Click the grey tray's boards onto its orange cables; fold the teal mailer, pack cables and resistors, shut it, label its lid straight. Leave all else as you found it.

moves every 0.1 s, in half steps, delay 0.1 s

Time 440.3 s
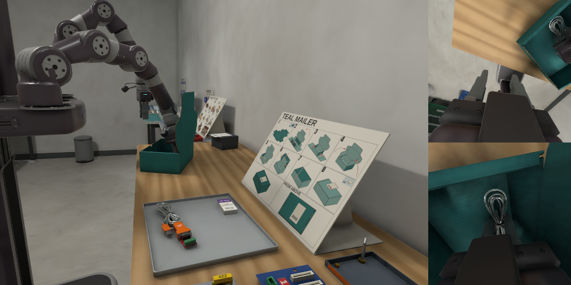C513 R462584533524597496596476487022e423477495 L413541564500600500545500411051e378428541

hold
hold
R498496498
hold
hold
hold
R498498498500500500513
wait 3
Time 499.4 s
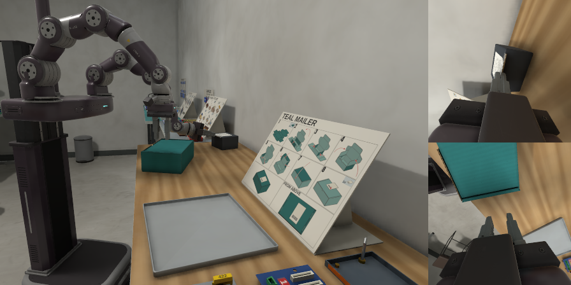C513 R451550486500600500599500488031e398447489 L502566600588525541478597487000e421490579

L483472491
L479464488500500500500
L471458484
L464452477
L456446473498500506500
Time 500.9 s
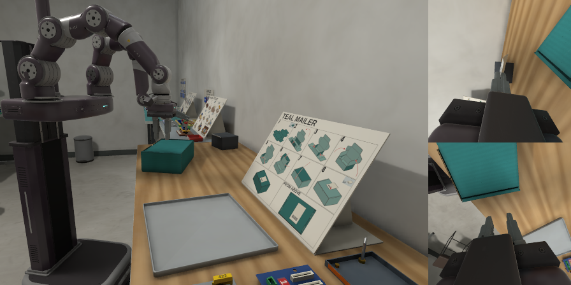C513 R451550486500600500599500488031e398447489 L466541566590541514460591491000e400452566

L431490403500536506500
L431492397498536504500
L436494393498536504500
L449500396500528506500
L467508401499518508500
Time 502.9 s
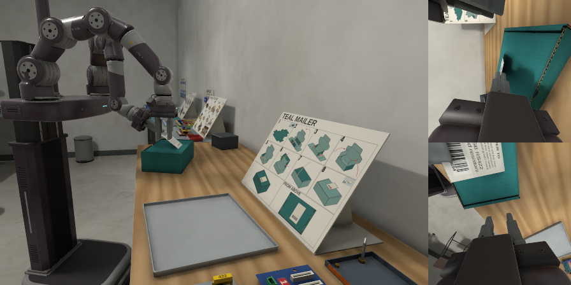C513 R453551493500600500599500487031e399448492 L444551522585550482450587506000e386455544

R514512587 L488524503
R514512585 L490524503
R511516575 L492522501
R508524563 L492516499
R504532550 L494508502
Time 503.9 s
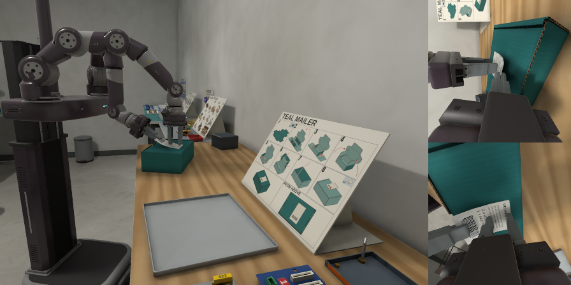C513 R457564523499600500599501488031e405462510 L441559523585550481450587506000e386462541

R498510500
R498512500
R498512500
hold
hold
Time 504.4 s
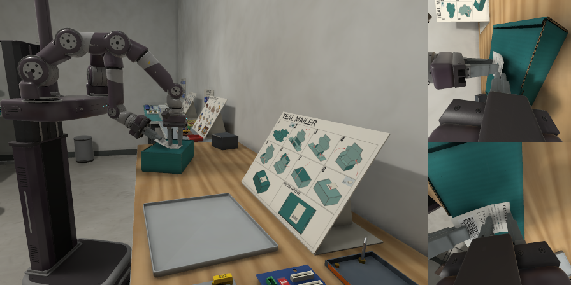C513 R457564524499600500599501488031e406463510 L441559523584551481450586506000e386462541

L500500500500500500500
hold
hold
L500496500
L500496500500500498514
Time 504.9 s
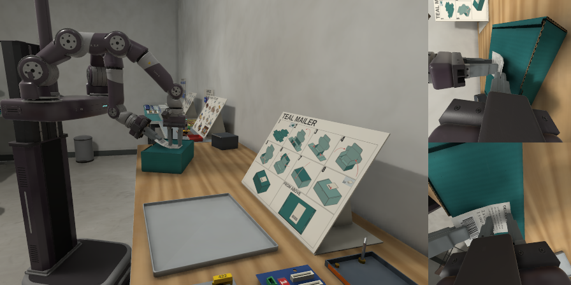C513 R457565524499600500599501488031e406463510 L441559523584551481449586505000e387462541

hold
L498498502
L477490506500500498500
L457482511500500498509
R496488500 L460476533502500504500
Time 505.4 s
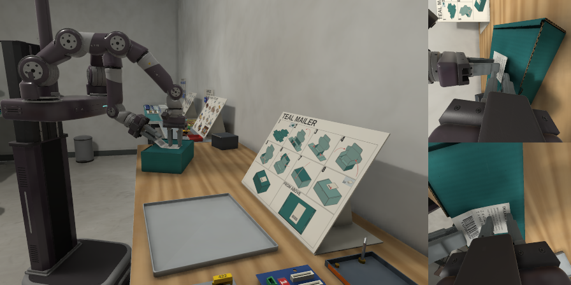C513 R457566524500600500599500488031e406464510 L438558523584550481450586505023e385462541

R494470500 L479474563503500514510
R484464503 L496472586503500520500
R466478506 L503472594502498522509
R453488507 L507468597503498520500
R445494506500498500500 L513466593503498520507
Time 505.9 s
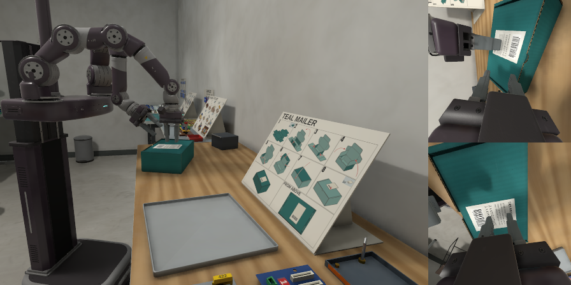C513 R452560524500600500599500488031e403458510 L436551542576562482438578507042e386449553

R454504505 L520466590501498518500
R470518502 L526462588501500514507
R486522501 L530460586501500514500
R494518500 L532460587501498514504
R498512500 L527464576503498512500
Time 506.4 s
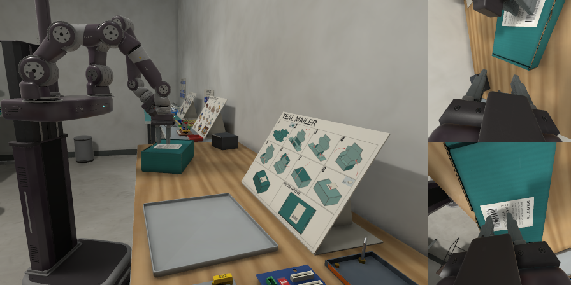C513 R444564525500600500599500489031e399455511 L442541565567572482428568508060e387434578

R498508500 L522470562503498508500
R498504498 L513480539502498504500
hold
R498480498
R496454496500500500504
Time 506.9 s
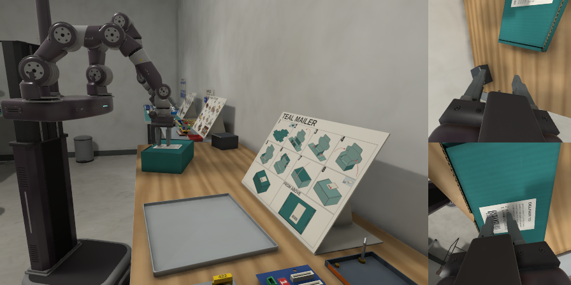C513 R444565525500600500599500489031e400456511 L447536577563576484424564508060e384428587

R494442477
R491442451500500500507
R489448427
R488458413500500500507
R487464407
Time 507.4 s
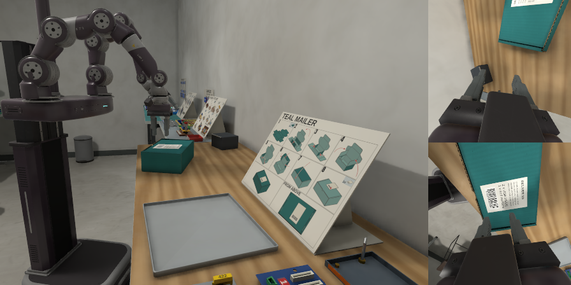C513 R443551514500600500599500489049e395446505 L447536577563576484424564508060e384428587

R485464407498500502507
R485464407
R485464407498500502504
R486468417
R489474433
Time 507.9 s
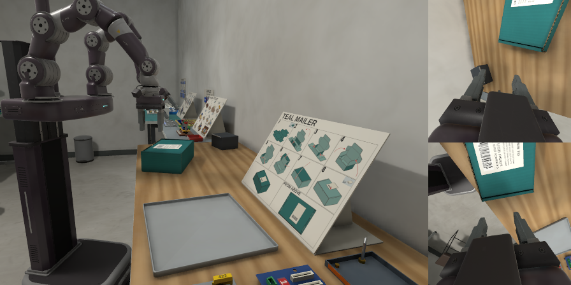C513 R440542490500600500599500489060e389438492 L447536577563576484424565508060e384428587

R493484457
hold
R498496498
hold
hold
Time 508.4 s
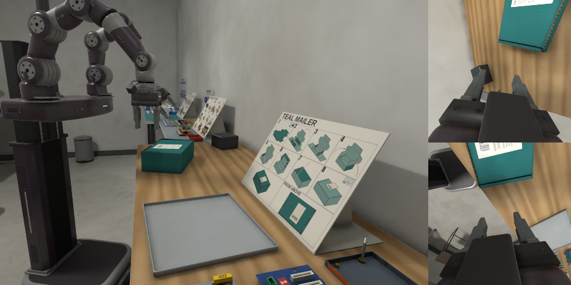C513 R439539482500600500599500489060e387436488 L447536576563576484424564508060e384428587

R498500500
hold
R498500500
hold
hold
hold
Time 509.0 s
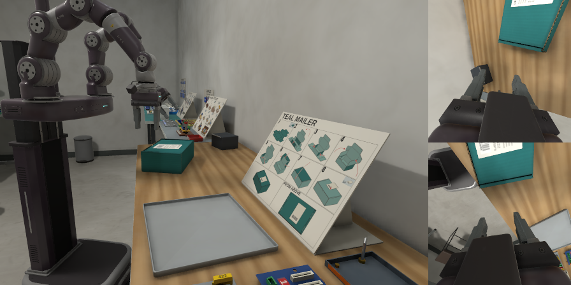C513 R439540482500600500599500489060e387436488 L447536576563576484424564508060e384428587

hold
hold
hold
hold
hold
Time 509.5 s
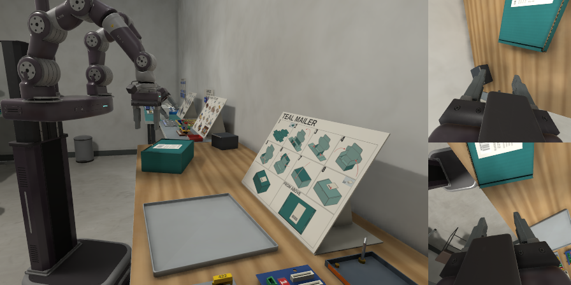C513 R439540482500600500599500489060e387436488 L447536576563576484424564508060e384428587

done
